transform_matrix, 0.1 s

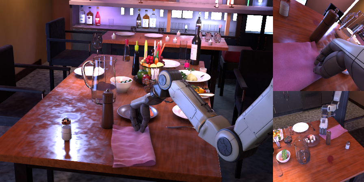R 733 -104 24, 0 0 -100, 100 -3 0, 4, tips 19 44 148, 27 68 150, 5 68 149, -16 69 146. Camera -129 836 639, 65 -68 -34, -72 -70 4
matrix: 0.028 1.000 -0.004 0.733 1.000 -0.028 0.004 -0.104 0.004 -0.004 -1.000 0.024; gripper: 0.004; thumb: 0.019 0.044 0.148; index: 0.027 0.068 0.150; middle: 0.005 0.068 0.149; ring: -0.016 0.069 0.146

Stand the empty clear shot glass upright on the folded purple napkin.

matrix: 0.030 1.000 0.000 0.727 1.000 -0.030 0.003 -0.114 0.003 0.000 -1.000 0.024; thumb: 0.019 0.045 0.148; index: 0.027 0.068 0.151; middle: 0.005 0.068 0.150; ring: -0.016 0.068 0.146
